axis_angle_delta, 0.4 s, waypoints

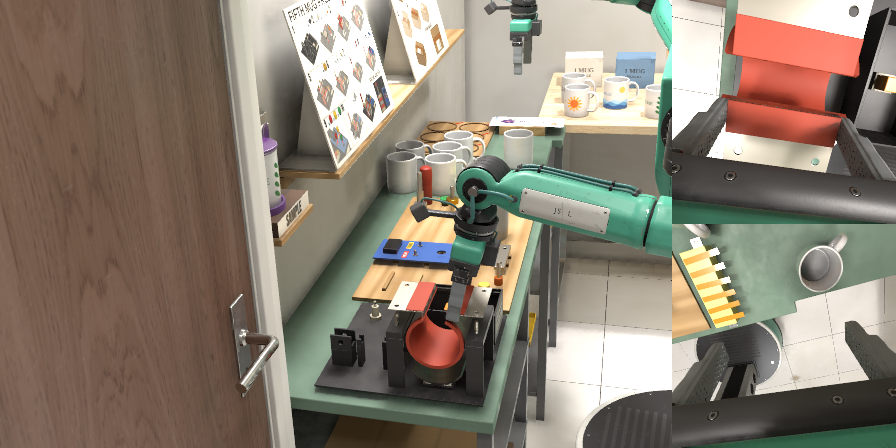R 517 -396 307, 0 0 -100, 0 -100 0, 110. L 411 626 163, 20 2 -98, 9 -100 0, 100. Base. Camera 69 1851 849, 38 -84 -39, -92 -38 -7

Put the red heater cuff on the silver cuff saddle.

right position: 0.0 -0.1 0.0; rotation: 0.50 -0.86 0.05 0.1
left position: 0.0 0.0 -0.9; rotation: 0.91 0.36 -0.21 0.7; gripper: 9.0
base: 0.0 -0.1 0.0
